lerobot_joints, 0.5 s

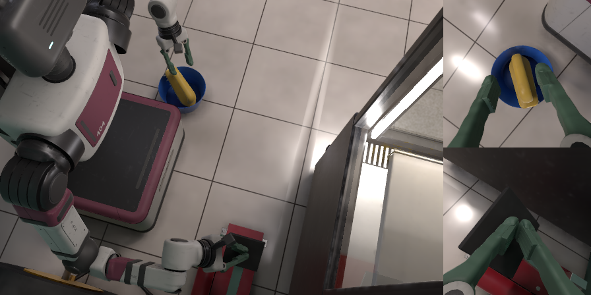R joints 4 20 100 -144 54 -18, 496 -192 267, 72 27 -64, 34 -94 -1, 0. L joints -54 69 118 -105 33 -40, 160 327 244, 29 -28 -92, -62 -78 5, 48. Torso joints 189. Camera 451 -321 1379, -7 34 -94, 96 27 2
{"right_j1.pos": 3.8, "right_j2.pos": 20.3, "right_j3.pos": 99.9, "right_j4.pos": -144.4, "right_j5.pos": 54.5, "right_j6.pos": -18.4, "right_grip.pos": 0, "left_j1.pos": -53.7, "left_j2.pos": 68.7, "left_j3.pos": 118.4, "left_j4.pos": -105.1, "left_j5.pos": 32.8, "left_j6.pos": -40.1, "left_grip.pos": 48, "t1.pos": 189.3}

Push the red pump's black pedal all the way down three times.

{"right_j1.pos": 4.2, "right_j2.pos": 7.4, "right_j3.pos": 85.6, "right_j4.pos": -153.3, "right_j5.pos": 47.0, "right_j6.pos": -26.8, "right_grip.pos": 0, "left_j1.pos": -53.7, "left_j2.pos": 68.7, "left_j3.pos": 118.4, "left_j4.pos": -105.2, "left_j5.pos": 32.9, "left_j6.pos": -40.0, "left_grip.pos": 48, "t1.pos": 189.3}
